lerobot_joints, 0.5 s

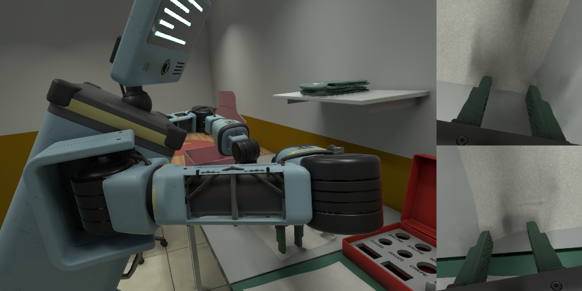R joints 123 33 -105 111 87 -76 -20, 456 -121 27, -1 1 -100, 99 14 -1, 42. L joints 123 30 -105 114 86 -77 0, 437 103 27, 0 1 -100, -99 -11 0, 42. Torso joints 355. Base. Camera 134 -691 466, 25 94 -24, 95 -28 -10
{"right_j1.pos": 122.8, "right_j2.pos": 33.2, "right_j3.pos": -105.0, "right_j4.pos": 111.3, "right_j5.pos": 87.1, "right_j6.pos": -75.8, "right_j7.pos": -19.6, "right_grip.pos": 38, "left_j1.pos": 123.1, "left_j2.pos": 30.0, "left_j3.pos": -105.4, "left_j4.pos": 113.8, "left_j5.pos": 86.1, "left_j6.pos": -76.8, "left_j7.pos": 0.1, "left_grip.pos": 38, "t1.pos": 355.0, "forward.pos": 0.0, "left.pos": 0.0, "turn_left.pos": 0.0}

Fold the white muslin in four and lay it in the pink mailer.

{"right_j1.pos": 121.1, "right_j2.pos": 33.3, "right_j3.pos": -105.9, "right_j4.pos": 112.5, "right_j5.pos": 84.8, "right_j6.pos": -74.7, "right_j7.pos": -20.5, "right_grip.pos": 38, "left_j1.pos": 121.3, "left_j2.pos": 29.5, "left_j3.pos": -106.3, "left_j4.pos": 113.2, "left_j5.pos": 84.0, "left_j6.pos": -75.7, "left_j7.pos": 0.5, "left_grip.pos": 38, "t1.pos": 355.0, "forward.pos": 0.0, "left.pos": -0.1, "turn_left.pos": 0.0}
